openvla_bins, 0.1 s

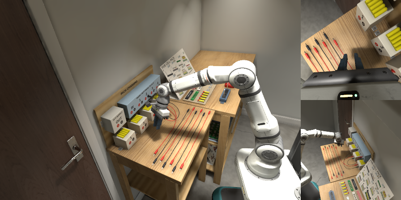R 36 149 1057, -18 90 39, -51 -42 74, 21. Base. Camera 821, -12 -83 -55

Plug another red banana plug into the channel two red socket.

128 140 121 127 117 120 49 128 128 128
